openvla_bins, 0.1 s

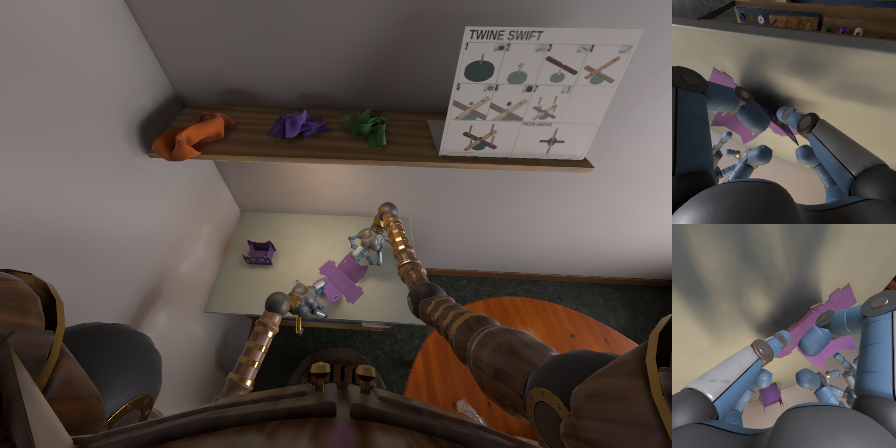R 115 169 1088, -37 78 50, -63 19 -75, 15, tips 0 0 179, 35 0 132, 0 34 132, -35 0 132. L -86 325 984, 37 22 90, -63 77 7, 15, tips 0 0 179, 34 0 132, 0 -34 132, -34 0 132. Base. Camera 1850, 0 -58 -81

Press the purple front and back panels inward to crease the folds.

128 128 129 128 128 128 19 128 128 128 128 128 128 128 128 128 128 128 128 128 128 128 128 128 128 20 128 128 128 128 128 128 128 128 128 128 128 128 128 128 128
